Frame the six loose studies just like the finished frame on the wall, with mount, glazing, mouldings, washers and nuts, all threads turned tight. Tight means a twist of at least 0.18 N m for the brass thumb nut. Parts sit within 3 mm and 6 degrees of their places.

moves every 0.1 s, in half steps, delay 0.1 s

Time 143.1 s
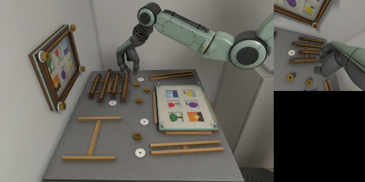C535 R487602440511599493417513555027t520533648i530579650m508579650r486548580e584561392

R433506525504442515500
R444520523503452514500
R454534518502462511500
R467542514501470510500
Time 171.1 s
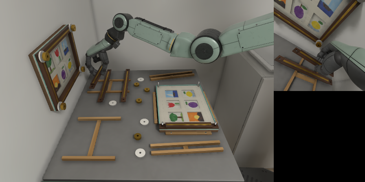C535 R450608451495600501401495514017t519538649i531574650m508575650r486551568e558564410

Re503466499
Re503466499
Re502468501
Re500470500
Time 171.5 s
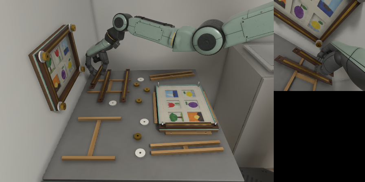C535 R450608451495600501401495514017t519538649i531574650m508575650r486551568e559556409

R502498501e500472500
Re500474500
hold
Re500486500
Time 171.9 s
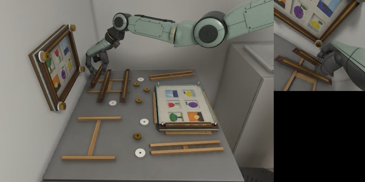C535 R450608451495600501401494514017t519538649i531574650m508575650r486551568e559549409

hold
hold
hold
hold
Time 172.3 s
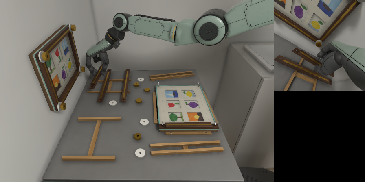C535 R450608451494600501401494514017t519538649i531574650m508575650r486551568e559548409

hold
R514498497500506500500
R532498495500514500500
R543500493500518500500
R549500492500522500500
